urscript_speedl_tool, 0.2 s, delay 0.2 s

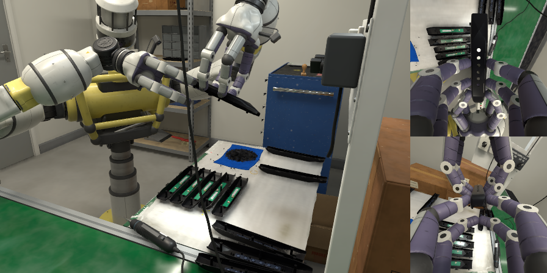R -44 194 890, 83 27 -50, -38 -39 -84, 35, tips 29 -30 233, 29 30 233, -29 11 227, -29 -11 227. L 38 179 861, -35 90 -27, -37 -40 -84, 35, tips 29 30 234, 29 -31 234, -29 -31 234, -29 31 234. Camera 533, 0 35 94, 100 -1 0

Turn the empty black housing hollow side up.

speedl(in_tool([0.000, 0.000, 0.000, 0.00, 0.00, 0.00]), a=5) # right
rq_move(230) # right
set_thumb([0.000, 0.000, 0.000]) # right
set_index([0.000, 0.000, 0.000]) # right
set_middle([0.000, 0.000, 0.000]) # right
set_ring([0.000, 0.000, 0.000]) # right
speedl(in_tool([0.000, -0.001, -0.011, 0.00, 0.00, 0.00]), a=5) # left
rq_move(201) # left
set_thumb([0.000, 0.026, 0.002]) # left
set_index([0.000, -0.028, 0.003]) # left
set_middle([0.000, -0.028, 0.003]) # left
set_ring([0.000, 0.029, 0.003]) # left
